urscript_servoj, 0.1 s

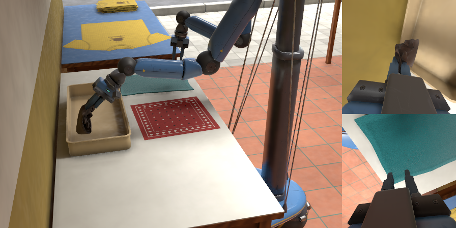R joints 23 -10 120 4 -102 -112, 378 -328 121, 15 0 -99, 99 0 15, 30. L joints 10 24 75 -2 -53 -88, 730 339 171, 70 15 -69, -68 -15 -72, 9. Torso joints 765. Base. Camera 390 1801 909, 1 -88 -47, -100 0 -2
servoj([0.4024, -0.1673, 2.0952, 0.0620, -1.7864, -1.9570]) # right
rq_move(174) # right
servoj([0.1782, 0.4214, 1.3064, -0.0330, -0.9249, -1.5280]) # left
rq_move(230) # left
set_torso([0.765])
set_base([0.000, 0.000, 0.0000])

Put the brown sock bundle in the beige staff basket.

servoj([0.1836, 0.4610, 1.1322, -0.0312, -0.8084, -1.5301]) # left
rq_move(241) # left
set_base([0.000, 0.000, -0.0003])
